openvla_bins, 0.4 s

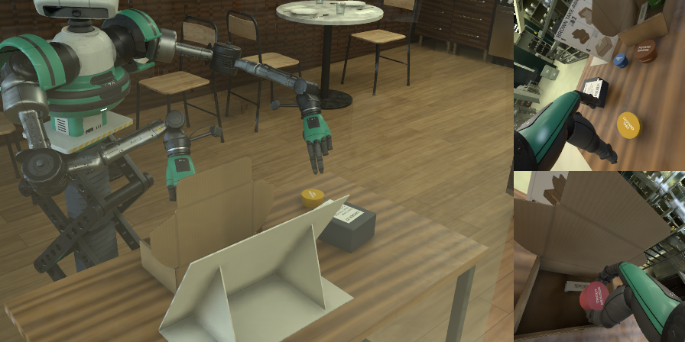R -165 97 1465, 0 90 44, 25 42 -87, 48, tips 15 13 124, 24 76 125, 6 77 125, -10 42 56, -22 42 51. L 176 -29 1749, 20 87 44, -4 -45 89, 94, tips 15 8 124, 24 -102 125, 7 -101 125, -10 -40 66, -21 -39 59. Base. Camera 888, 0 -90 -44

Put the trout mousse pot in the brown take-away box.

129 144 137 128 128 128 90 128 128 128 128 128 128 128 128 128 128 128 128 128 128 128 128 128 128 128 128 128 251 128 128 128 128 128 128 128 128 128 128 128 128 128 128 128 128 128 128
